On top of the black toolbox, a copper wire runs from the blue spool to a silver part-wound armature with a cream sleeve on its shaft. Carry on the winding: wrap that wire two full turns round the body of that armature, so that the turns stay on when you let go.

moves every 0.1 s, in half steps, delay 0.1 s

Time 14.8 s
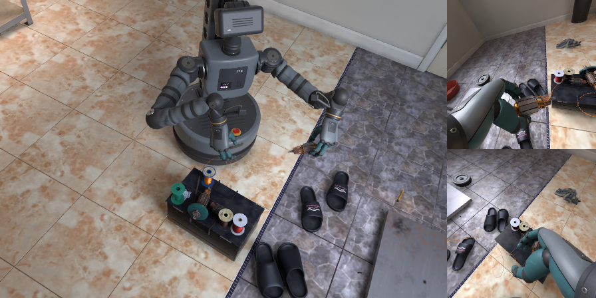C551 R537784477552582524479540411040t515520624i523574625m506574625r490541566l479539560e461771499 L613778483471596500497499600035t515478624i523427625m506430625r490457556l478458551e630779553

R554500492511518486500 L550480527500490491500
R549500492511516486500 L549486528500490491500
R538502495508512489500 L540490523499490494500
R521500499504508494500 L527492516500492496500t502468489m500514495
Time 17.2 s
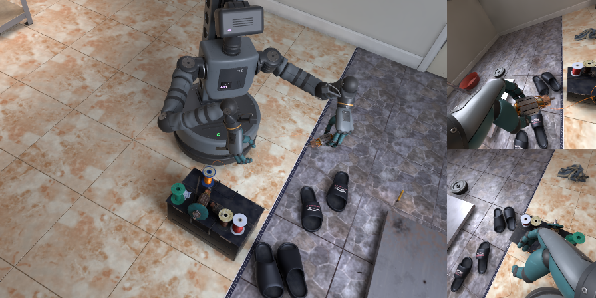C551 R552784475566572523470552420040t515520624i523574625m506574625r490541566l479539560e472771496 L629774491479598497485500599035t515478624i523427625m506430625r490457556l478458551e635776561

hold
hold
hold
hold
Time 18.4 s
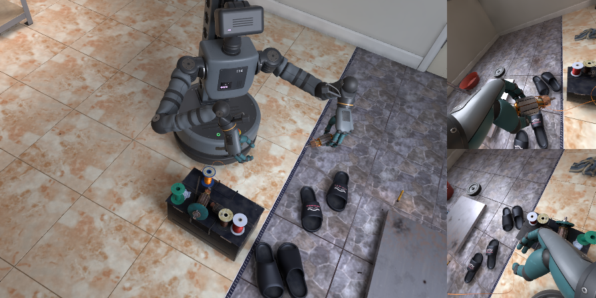C551 R553787479574562525484554417030t515525624i524570625m506569625r490541566l479539560e464779500 L629774491479598497485500599035t515478624i523427625m506430625r490457556l478458551e635776561

R500520529494488468500t500507498i499496499m500496499r500500499l500500499
R500522529494488468500t501516495i499492498m500492497r500500497l500500498
R502522528493488470500t499497501i500500501m500501501r500500501l500500501
R503522530493486470500r500500501l500500501
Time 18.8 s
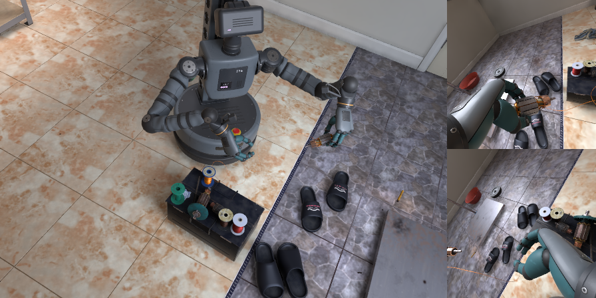C551 R554791486585544530505551414015t516534622i523564624m506563624r490540565l479539558e454789509 L629774491479598497485500599035t515478624i523427625m506430625r490457556l478458551e635776561

R503520530494486468500
R502522528494488468500
R505520529494488469500
R510518531494490474500
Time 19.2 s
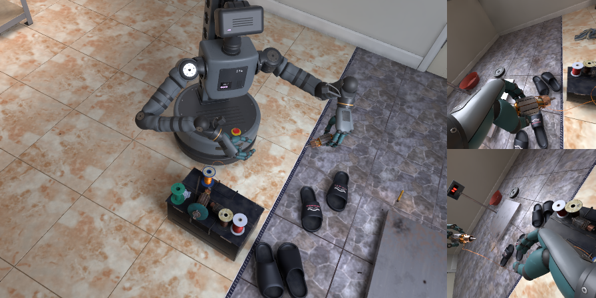C551 R555796492589525537524543413025t515527624i523567626m506567626r490540566l478539559e446795519 L629774491479598497485500599035t515478624i523427625m506430625r490457556l478458551e635776561

R527514534496494482500
R544510537498496490500
R545506530
R534504521
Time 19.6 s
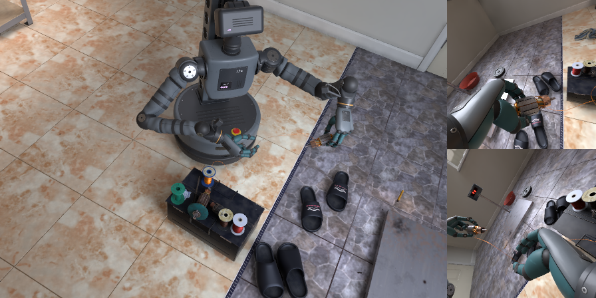C551 R560799500590513542535536413026t514526625i523567626m506567626r490540566l478539559e448802524 L629774491479598497485500599035t515478624i523427625m506430625r490457556l478458551e635776561

R517500512
R504498505
hold
hold
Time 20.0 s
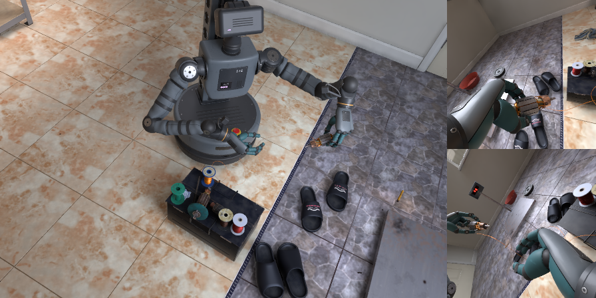C551 R565799503590513542535536414026t514526625i523567626m506567626r490540566l478539559e453806524 L629774491479598497485500599035t515478624i523427625m506430625r490457556l478458551e635776561

R496500497t501502500i500498500m500499500
R496500495t501507499i500496499m500497499r500500499l501500499
R496500497t500503500i500497500m500497500r500500501l501500500
Rt500505500i500494500m500495500
Rm500495500r500500501
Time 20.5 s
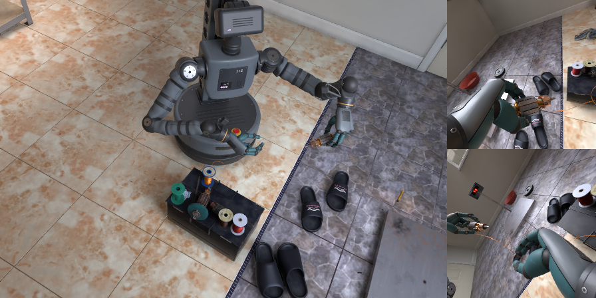C551 R565799502590513542535536414019t515531624i523564625m506565625r490540566l479539559e452806524 L629774491479598497485500599035t515478624i523427625m506430625r490457556l478458551e635776561

Rt500504500i500494500m500495500
Rt500504500i500494500m500495500
Rt500504500i500494500m500495500
Rt500504500i500494500m500495500
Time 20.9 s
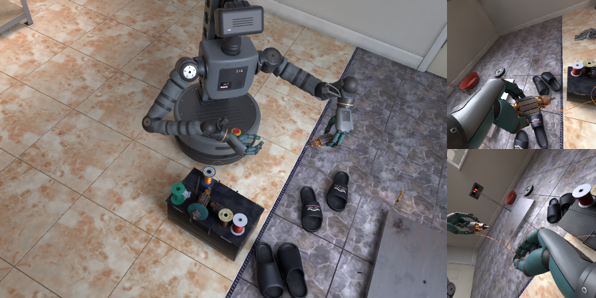C551 R565799502590513542535536414009t515535624i524557626m506559625r490540566l479539559e452806524 L629774491479598497485500599035t515478624i523427625m506430625r490457556l478458551e635776561

Rt500504500i500494499m500495500
Rt500504500i500493499m500495500
Rt500505500m500495500
Rt500506500m500494500
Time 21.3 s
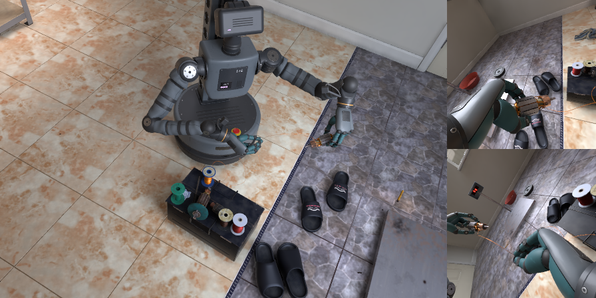C551 R565799502590513542535536414000t515539625i524550625m506552626r490540566l479539559e452806524 L629774491479598497485500599035t515478624i523427625m506430625r490457556l478458551e635776561

Rt500506499
Rt500507499
Rt500508497i498497499m500496497r500500499
Rt501517493i497493497m499492495r500500497l500500498
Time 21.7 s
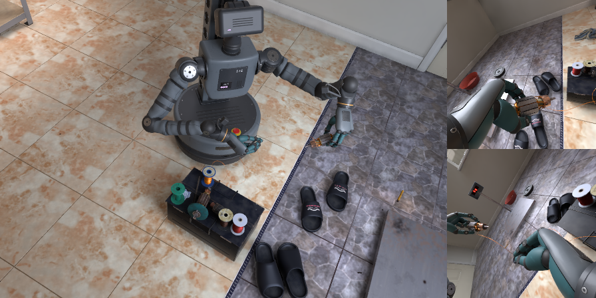C551 R565799502590513542535536414000t515542625i524549625m506548626r490540566l479539559e452806524 L629774491479598497485500599035t515478624i523427625m506430625r490457556l478458551e635776561

Rt502524489i496489495m498489493l500500497
Rr500500497
Rm498490494r500500497l501500497
Ri496488495r500500497
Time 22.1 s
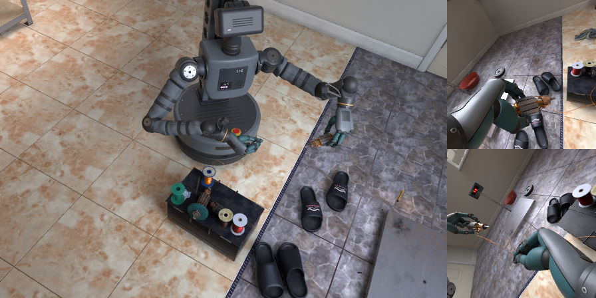C551 R565799502590513542535536414000t516545624i524550625m507546625r490540563l479539557e452806524 L629774491479598497485500599035t515478624i523427625m506430625r490457556l478458551e635776561

Rr500500497l501501498
Rr500500497l500500498
Rl500500498
Rr500501497l500500498
